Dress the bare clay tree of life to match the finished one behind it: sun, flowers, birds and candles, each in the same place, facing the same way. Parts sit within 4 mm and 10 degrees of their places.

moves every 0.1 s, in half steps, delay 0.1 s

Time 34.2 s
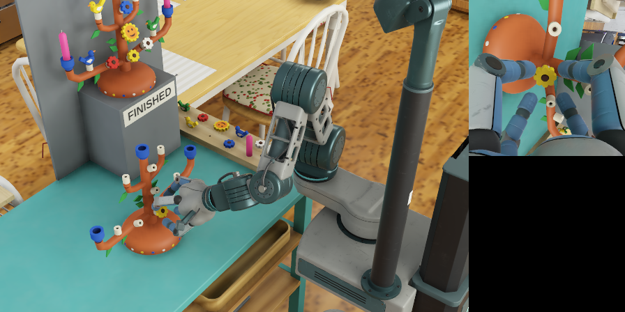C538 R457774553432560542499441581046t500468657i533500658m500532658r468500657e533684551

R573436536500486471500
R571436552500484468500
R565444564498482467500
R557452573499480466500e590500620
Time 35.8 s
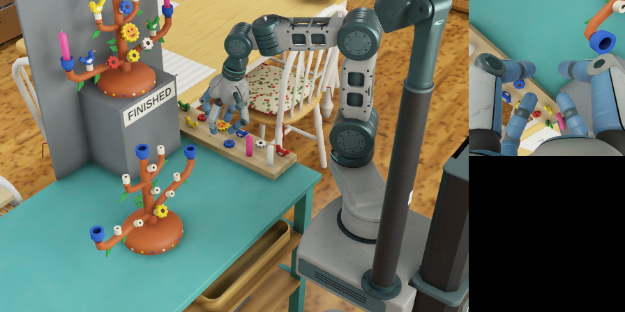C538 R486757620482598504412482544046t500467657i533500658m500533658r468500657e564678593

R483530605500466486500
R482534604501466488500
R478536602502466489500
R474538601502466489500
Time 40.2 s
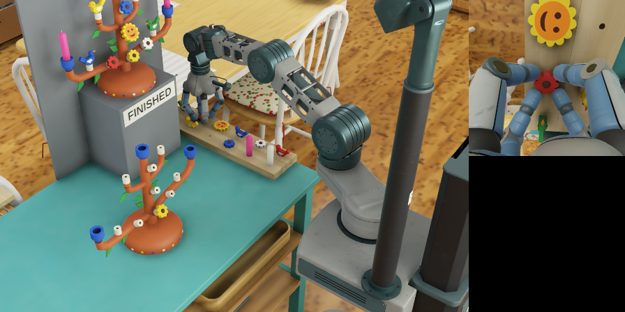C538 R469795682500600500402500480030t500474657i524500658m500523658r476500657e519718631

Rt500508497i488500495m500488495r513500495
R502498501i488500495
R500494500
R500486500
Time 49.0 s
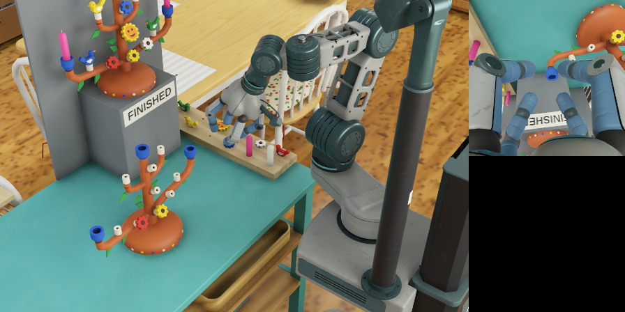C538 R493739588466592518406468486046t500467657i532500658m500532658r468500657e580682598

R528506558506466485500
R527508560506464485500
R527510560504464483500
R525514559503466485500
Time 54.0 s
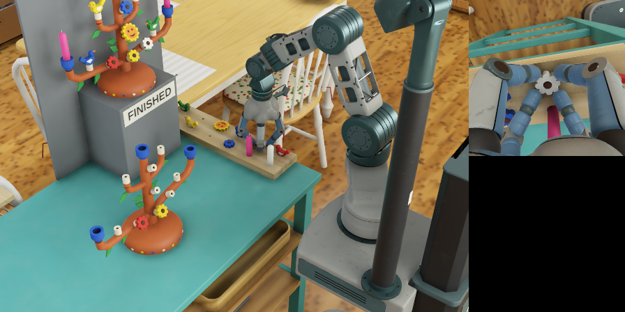C538 R514795647500600500494500400029t500477658i526500658m500525658r476500658e558685611

Rt500502499i496500498m500496498r504500498
Rt500504498i491500496m500491496r509500496
Rt500507496i487500494m500487494r514500494
Ri488500495r512500495
R500498500
R500492500
R500484500
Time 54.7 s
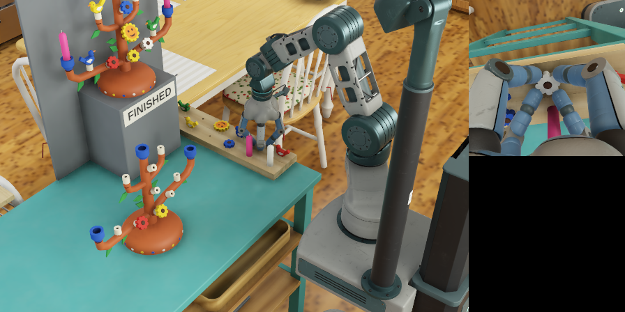C538 R514795647500600500494500400027t500478657i524500657m500524657r478500657e558685610

R500478500
R500470500
R501462498500502500500e520494489
R500442493500510500500e528490480
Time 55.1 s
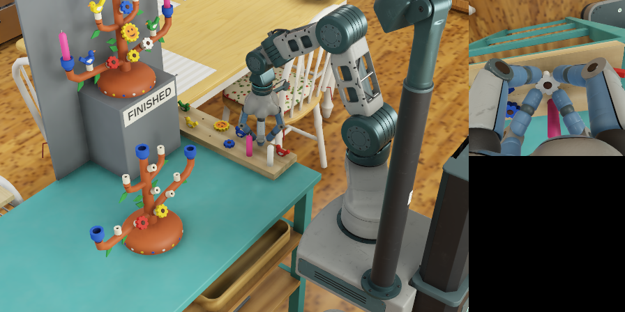C538 R514788647500600500494500400027t500478657i524500657m500524657r478500657e561683608

R499424484501518503500
R493412471502526504500
R488406458504530505500
R480410448503534507500
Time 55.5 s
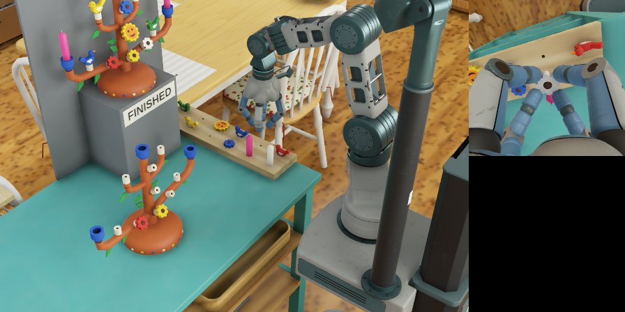C538 R513770641497600503476502403027t500478657i524500657m500524657r478500657e569679600

R476420440502536508500
R471434434502536511500
R468446430504534512500
R467458428503534514500
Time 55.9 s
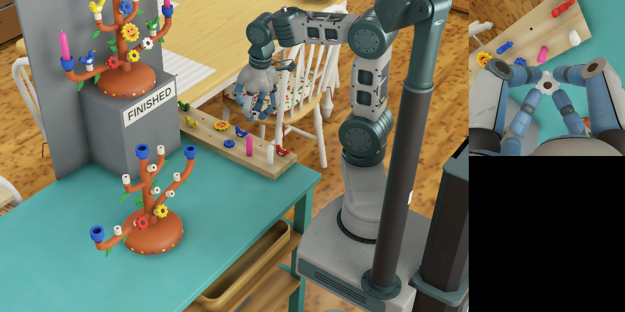C538 R507755628490599507452502412027t500478657i524500657m500524657r478500657e577678591

R464470429503534514500
R461480429503532517500
R461488429504532519500
R463496433502530521500
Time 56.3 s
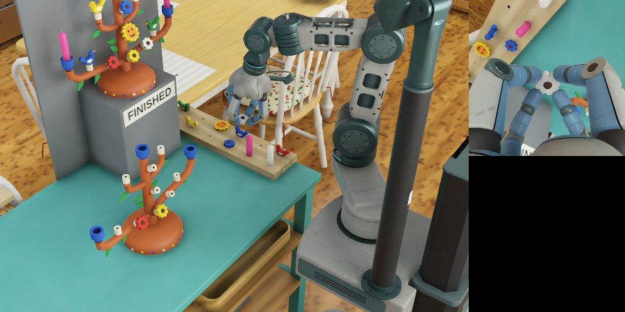C538 R499751613480597514432496427027t500478657i524500657m500524657r478500657e582679589

R465502435502528521500
R464506436503528524500
R463510438502528526500
R464514439503526527500
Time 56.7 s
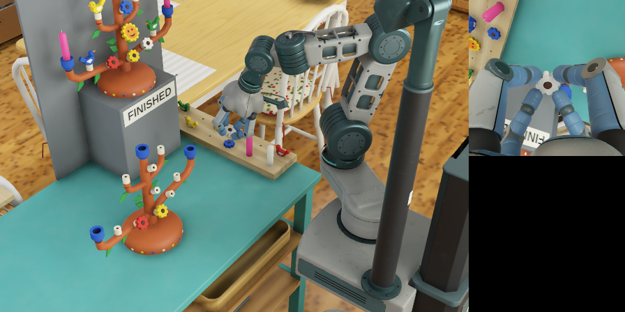C538 R491752599467592522420485443027t500478657i524500657m500524657r478500657e581681593

R464518439502524528500e462498527
R463522441502524528500e449488514
R467526443501522530500e440484492
R467528443501522530500e438488474
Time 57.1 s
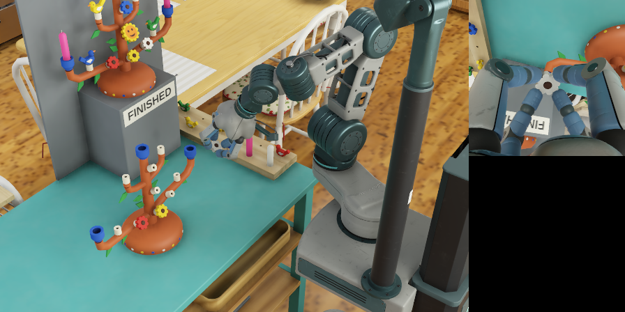C538 R483756587453583531416468457027t500478657i524500657m500524657r478500657e571679595

R463530441500520532500e431492455
R462534439499518533500e431496435
R462538439499518533500r512501494e430502415
R460542441499518533500e427514398
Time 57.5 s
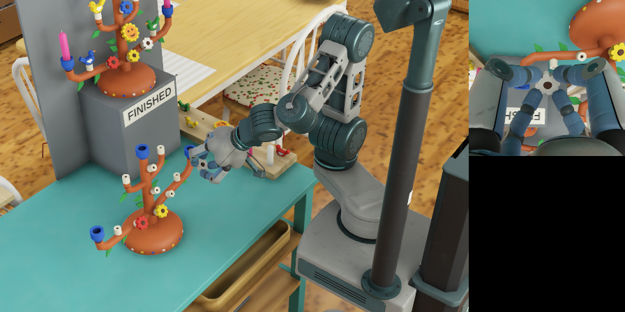C538 R474763575440570539420449469027t500478657i524500657m500524657r478500657e556678582

R456546440497514532500
R462542452497510525500
R474534470497508518500
R486518488499504509500
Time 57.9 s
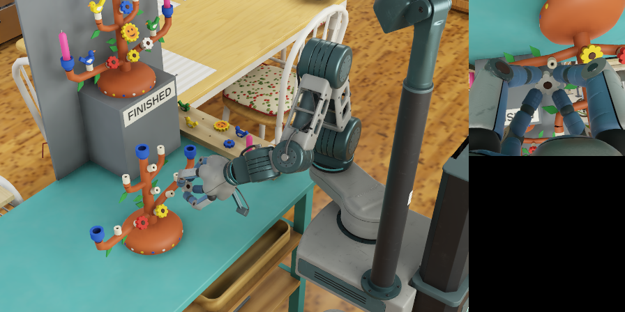C538 R466771565432558544429434477027t500478657i524500657m500524657r478500657e544683562

R495506497501500503500
hold
hold
R489508509
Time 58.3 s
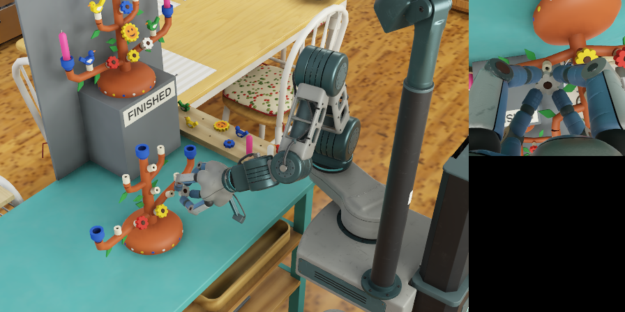C538 R466772564431557544429433477027t500478657i524500657m500524657r478500657e543684561

R479518517
R476520517
R482516512
R486510510
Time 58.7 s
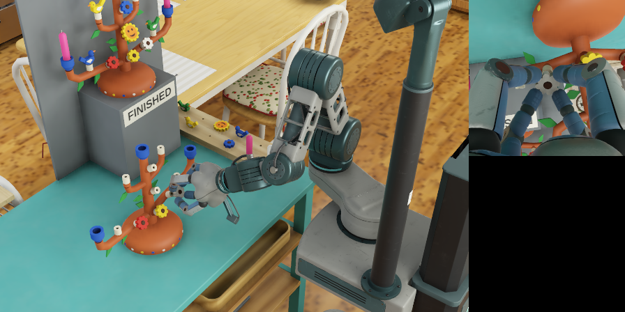C538 R461775568431558544429433477027t500478657i524500657m500524657r478500657e539685560

R487510508
R486512510
R486512510
R491506506
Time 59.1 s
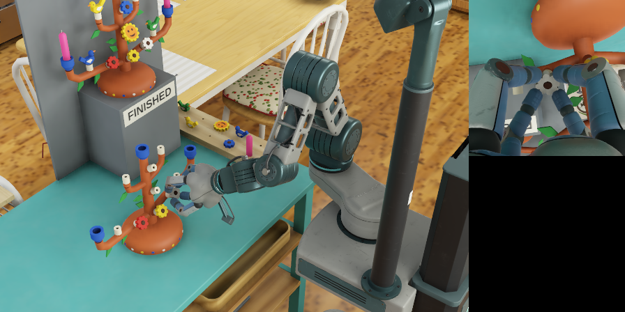C538 R458778570431558544429433477027t500478657i524500657m500524657r478500657e537686559

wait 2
Rt500504498i492501497m500491496r509501496
Rt500501499i497500499m500497499r503500499
Rt500499500i501500500m500501500r499500500
Rt500497500i503500500m500503500r497500500
Rt500495500i505500500m500505500r495500500
Rt500492500i508500500m500508500r491500500
Ri506500500m500506500
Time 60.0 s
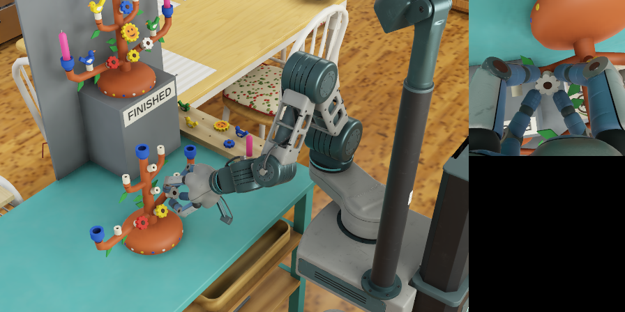C538 R458778570431558544429433477035t500473657i528500657m500527657r474500657e536687559

Rt500496501
R503498499
R512490494
R524480487501498498500
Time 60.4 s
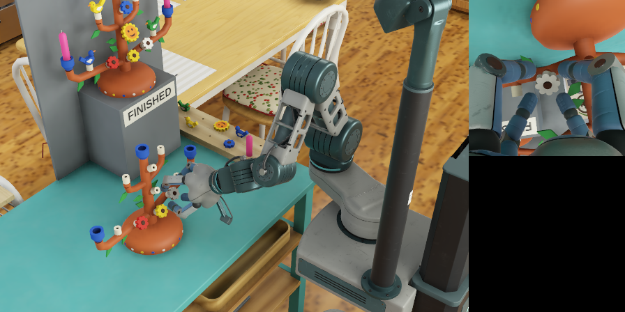C538 R458778570431558544429433477045t500468657i533500657m500532657r468500657e537686559

R540464484504494488500
R554450489504488476500
R557444505503484471500
R555444523503482468500
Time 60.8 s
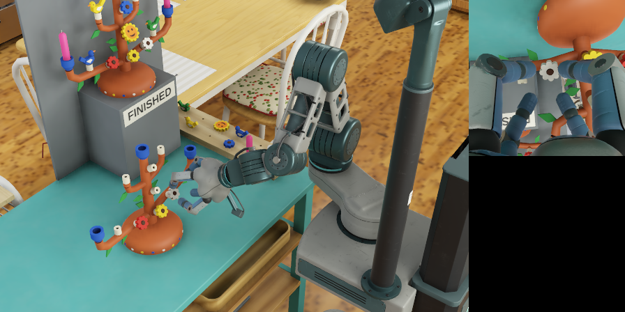C538 R468769567435564541424442470045t500468657i533500657m500532657r467500657e548680572

R547450537502480465500
R540458547502478465500
R536466554503476468500
R531470558502476470500
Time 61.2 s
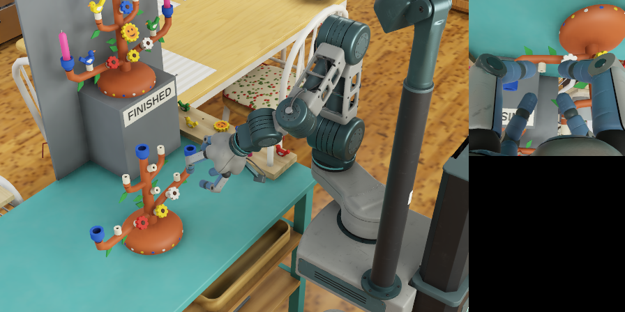C538 R477760575446578533418461457046t500468657i533500657m500532657r467500657e563678590

R528476561499474470500
R526482561499474470500
R522488564499472473500
R517492563499470473500
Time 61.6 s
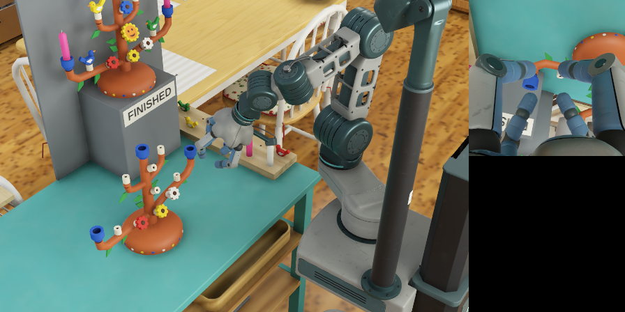C538 R484756587459588523422479441046t500468657i533500657m500532657r467500657e575679593

R516496565500470476500
R515500566499470477500
R514506568499468477500
R511510568498468479500
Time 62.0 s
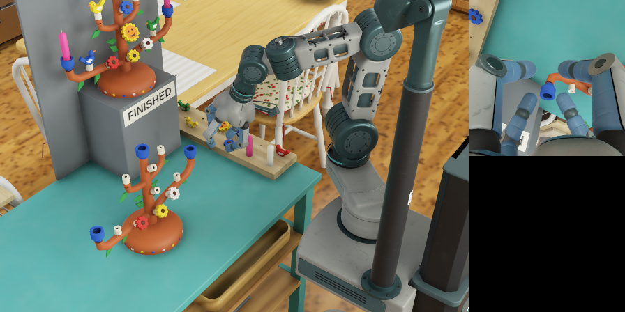C538 R488755601471595514435492425046t500468657i533500657m500532657r467500657e575678590

R511514568499466480500
R510518570500466483500
R507522571500466483500
R504528571499466484500
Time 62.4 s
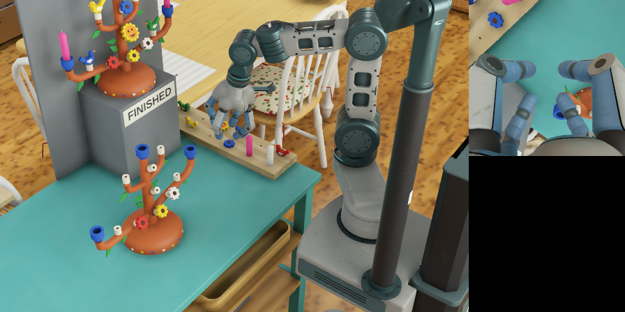C538 R490759615483598508455499411046t500468658i533500657m500532657r467500657e568678593

R504534571500464486500
R503538573499464487500
R502544574501464488500
R499552575500462490500
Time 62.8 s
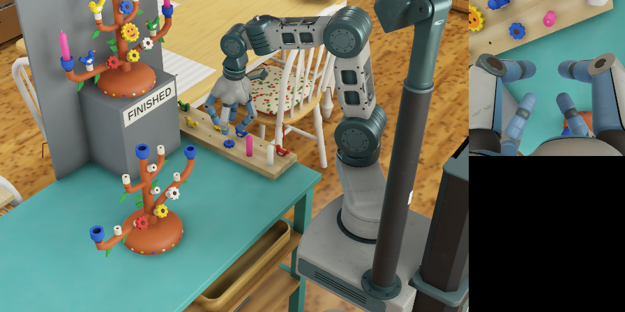C538 R491766630492600503480501402046t500468658i533500657m500532657r467500657e557681600

R496564573500464490500
R497570568498466492500
R496564548499474494500
R498548528499482497500
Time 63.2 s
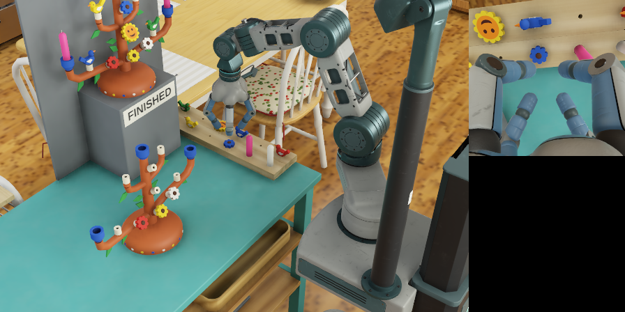C538 R491780645499600499506499400046t500468658i533500657m500532657r467500657e547687610

R498526511
hold
hold
hold
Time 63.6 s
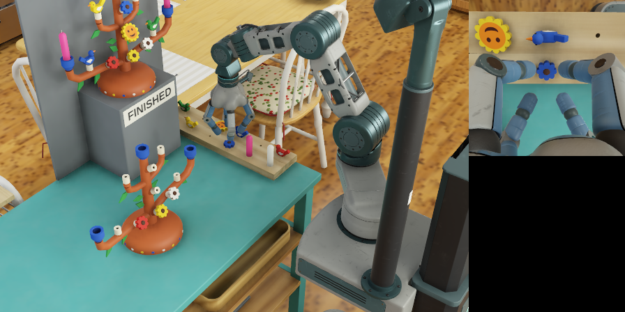C538 R491785648500600499512499401046t500468658i533500657m500532657r467500657e545689612

hold
R498516499
R498534499
R498544499
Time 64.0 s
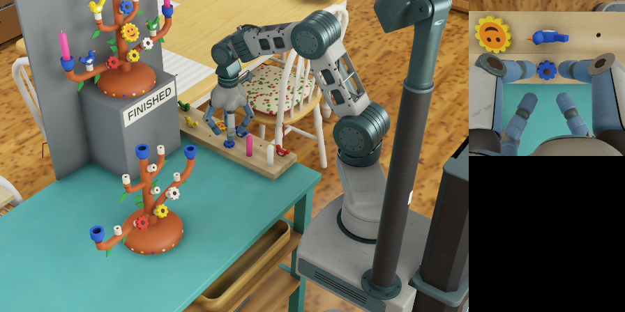C538 R491787648500600499512500401046t500468658i533500657m500532657r467500657e544690612

R500542500
R500532500
R500520500
hold
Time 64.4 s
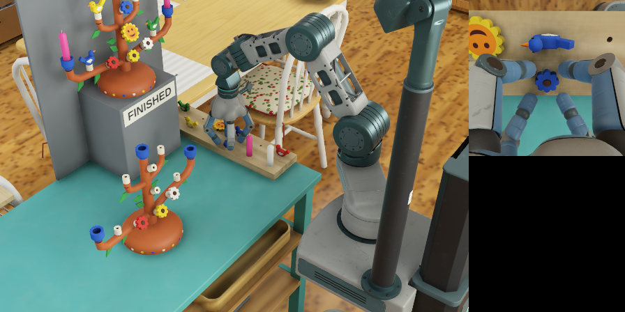C538 R490795648500600499512499401046t500468658i533500657m500532657r467500657e541692614

hold
Rt500505500i496500500m500496500r504500500
hold
Rt500505500r504500500
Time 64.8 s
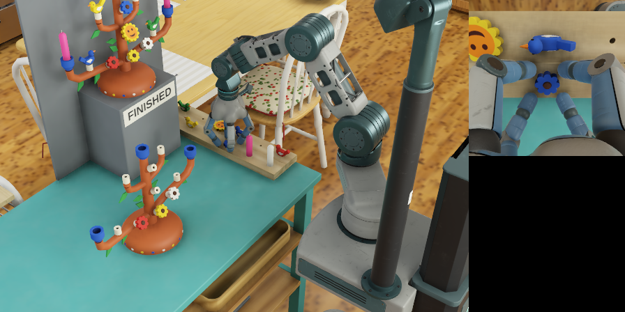C538 R490795648500600500512500401040t500471657i530500657m500530657r470500657e542692614

Rt500505500i496500500m500496500r504500500
Rt500505500i496500500m500496500r504500500
Rt500505500m500496500r504500500
R500502500t500505500i496500500m500496500r504500500
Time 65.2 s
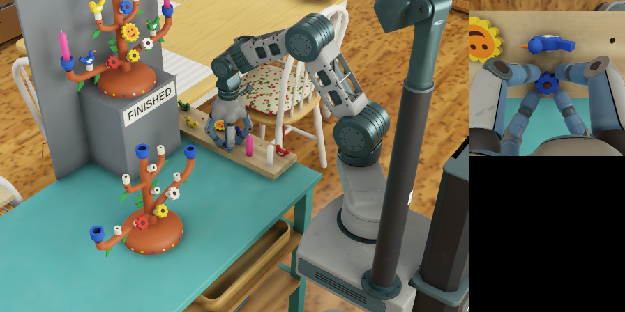C538 R490795648500600500512500401030t500476658i526500657m500526657r475500657e542692614

Rt500501500i496500500m500501500r504500500
Rr504500500
Rt500502499i499500500m500498499r501500500
Rt500506498i495500498m500493498r505500498
Rt500509497i491500496m500488496r510500496
Rt500509496i488500494m500487495r512500494
R501496498i489500495
R501492498
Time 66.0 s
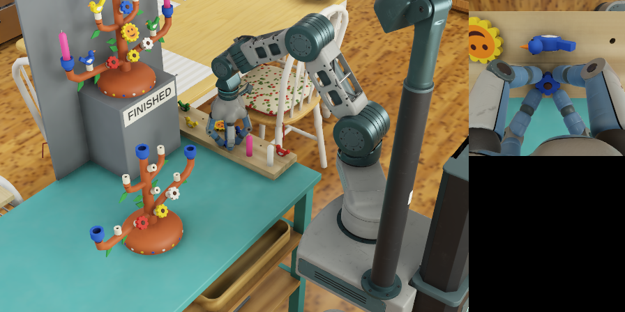C538 R491795648500600500512500401027t500479657i523500657m500525657r477500657e542692614

R500484500e508500498
R500476500e512498496
R500466500
R502458497502504501500
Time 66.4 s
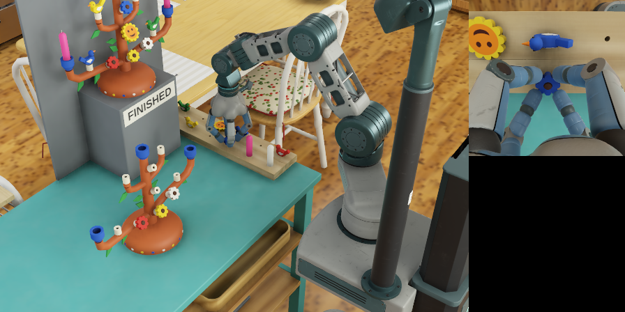C538 R491790648500600500512500401027t500479657i523500657m500525657r477500657e544691613

R508438491504512505500
R518418481505518511500
R517408465506526516500
R509410448505530521500
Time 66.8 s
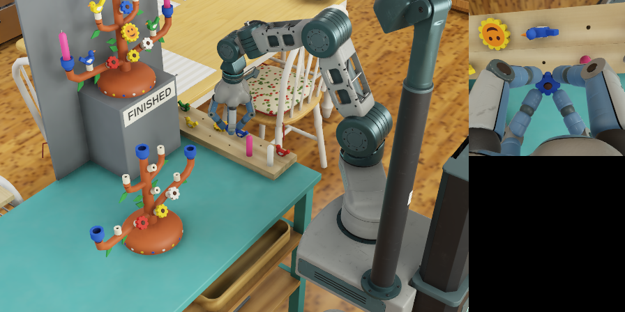C538 R493774644492600504499504400027t500479657i523500657m500525657r477500657e555683605

R500420437502532521500
R493430432502532521500
R488442429500530522500
R485450427499530523500
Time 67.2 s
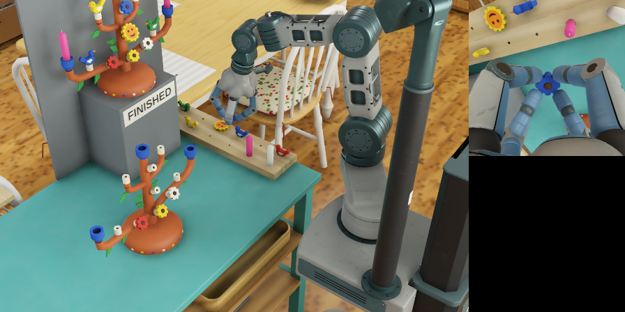C538 R492759630478597510475504403027t500479657i523500657m500525657r477500657e570678594

R484456428499532523500
R482460427499530523500
R478466426499530523500
R476468425497530525500
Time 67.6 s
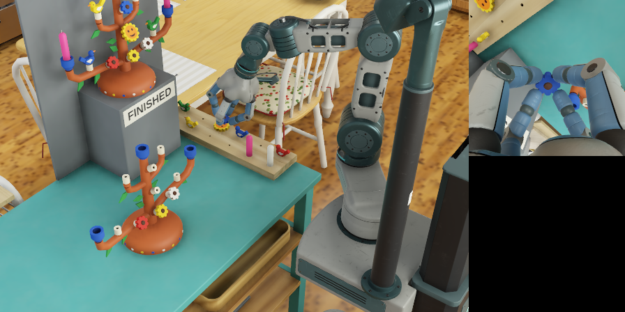C538 R488750614464592517453497412027t500479657i523500657m500525657r477500657e581678590

R475472424496530524500
R475474424496528524500
R472478425497528525500e481500528
R470480424497530525500
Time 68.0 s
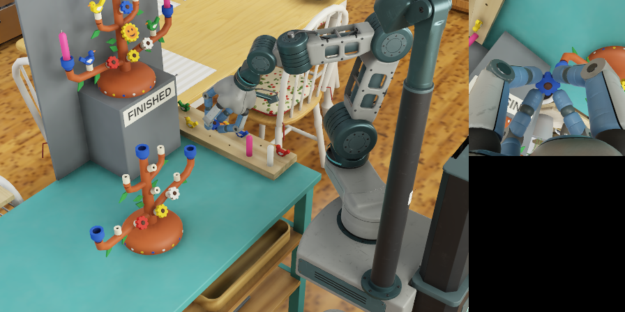C538 R482744598452584524437485424027t500479657i523500657m500525657r477500657e582680594

R470482421496530527500
R465484417496528527500
R464484415496526527500
R464486412495526528500
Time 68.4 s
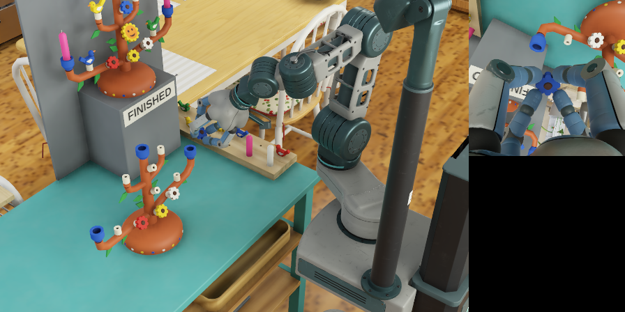C538 R474740581442575532427469439027t500479657i523500657m500525657r477500657e567678594

R459488408495526528500
R457492404495526528500
R453494402492522529500
R453498407493518527500
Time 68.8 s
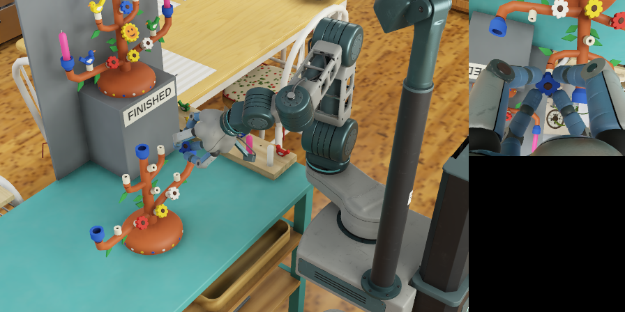C538 R465738561434564540425451455027t500479657i523500657m500525657r477500657e550678577

R460500428495514521500t500507497m500487494
R468504451496508512500
R484504477497504508500
R496502495
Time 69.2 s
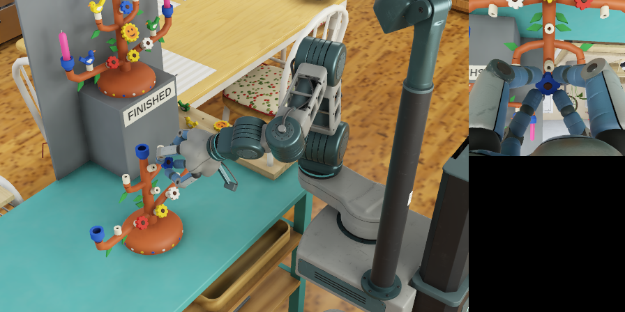C538 R458738550431558544428442463027t500479657i523500657m500525657r477500657e542680563

R500500500
hold
R498502503
R492510509502498501500
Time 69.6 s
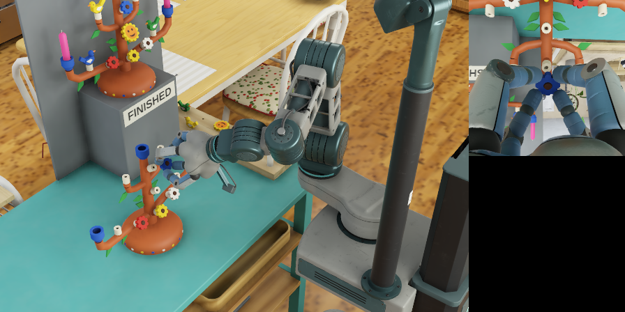C538 R458738550431557544428442463027t500479657i523500657m500525657r477500657e542680563

R483518515502498504500
R481520514
R483516510
R486512510
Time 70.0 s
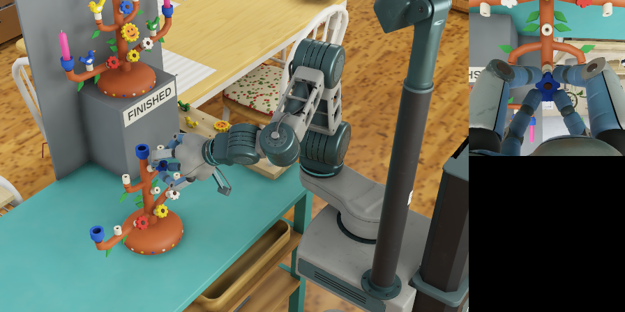C538 R454742553429555544429441461027t500479657i523500657m500525657r477500657e541681563

R487510508
R487510508
R487512508
R493508507
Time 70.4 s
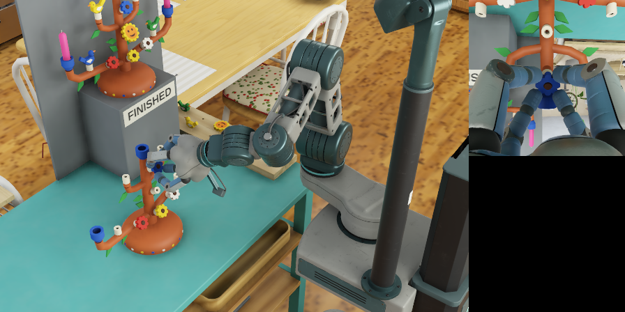C538 R452744555429556544429441461027t500479657i523500657m500525657r477500657e540681563

R498502503
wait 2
Rt500505498i492499497m500490496r508499497
R500500500t500502500i497500499m500497499r503500499
Rt500499500i501500500m500501500r499500500
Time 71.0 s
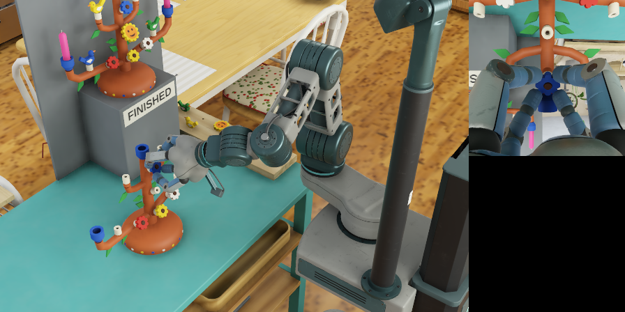C538 R451745555429556544429441461027t500478657i523500657m500525657r477500657e540681563

Rt500497500i503500500m500503500r497500500
Rt500495500i505500500m500505500r495500500
Rt500482500i517500500m500517500r483500500
Rt500484500i514500500m500513500r486500500
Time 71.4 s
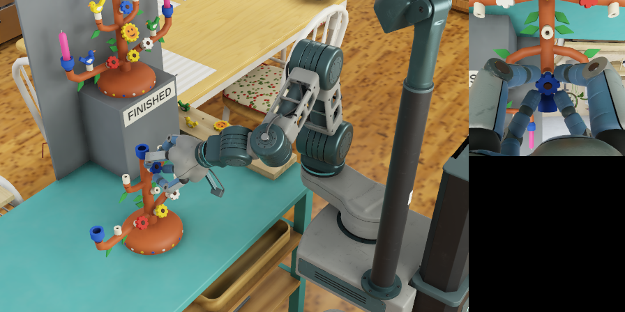C538 R451745555429556544429441461036t500474658i527500657m500529657r473500657e540681563

Rt500489500i510500500m500509500
Rm500502500
hold
R503498499
R512490494
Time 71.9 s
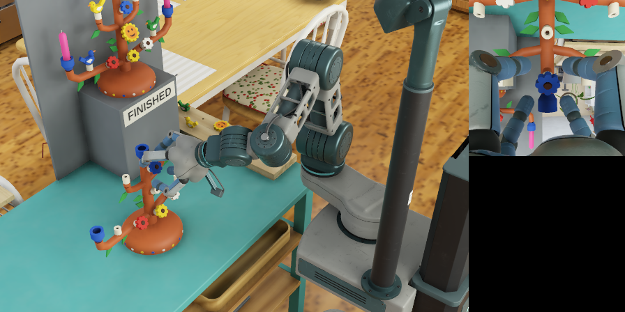C538 R451745555429556544429441461061t500460658i540500657m500540657r460500657e540681563

R523482491
R536472511502496494500
R549466539505492486500
R555466567505488479500
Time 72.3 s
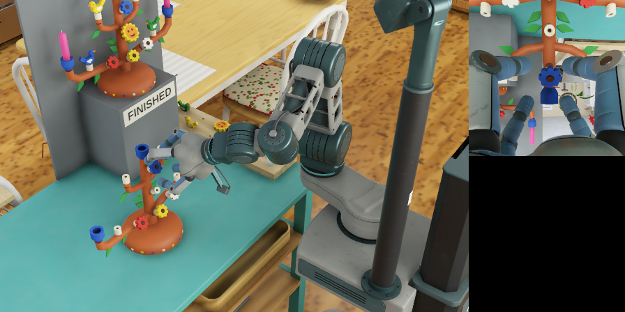C538 R457740556430557543429443459061t500460658i540500657m500540657r460500657e545679570

R556472585507486473500
R552480594506484470500
R548486596504482469500
R545492597504480469500
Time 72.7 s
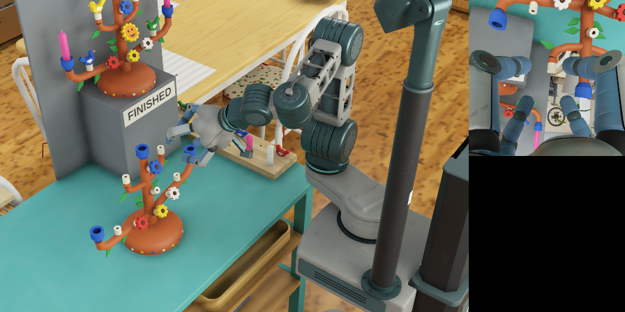C538 R469735573437568538425459449061t500460658i540500657m500540657r460500657e560678589

R539498595504478469500
R534504592502478470500
R531508589502478470500
R528512590502476472500
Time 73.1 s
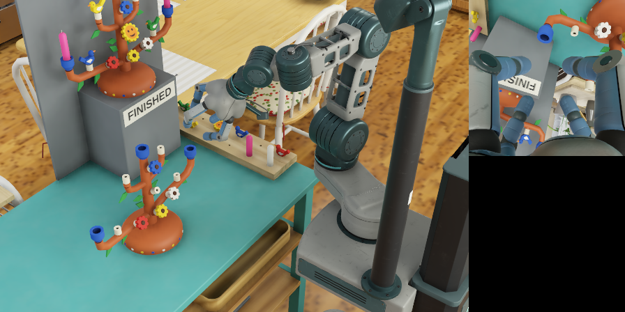C538 R477736593449580530427477436061t500460658i540500657m500540657r460500657e575679594

R526516589502474472500
R524520589499474473500
R519524589498472474500
R517530587500472476500
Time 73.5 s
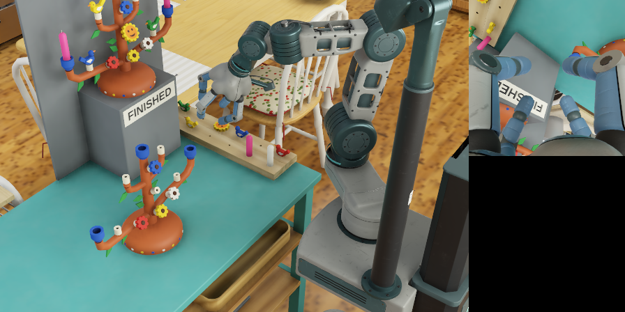C538 R483740612462590522437492423061t500460658i540500657m500540657r460500657e578678590

R516534586499472477500
R511538586499470477500
R507544588498470479500
R506550587498470479500
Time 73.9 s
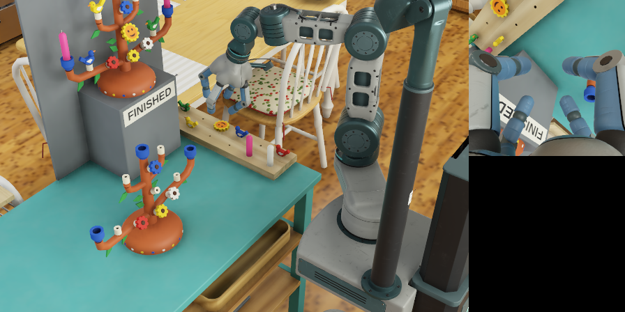C538 R486747630474596514456501410061t500460658i540500657m500540657r460500657e567678594

R505554588499470480500
R500560588498470482500
R499566587497472483500
R495570581497472483500
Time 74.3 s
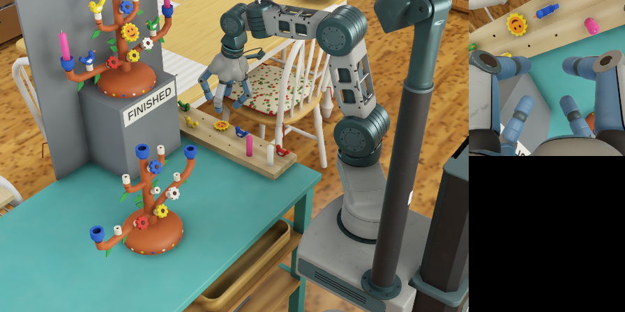C538 R487760649487599507477504403061t500460658i540500657m500540657r460500657e553683607

R491574576496474485500e439552567
R487576571496476488500
R489576565497478491500
R485562546498484492500
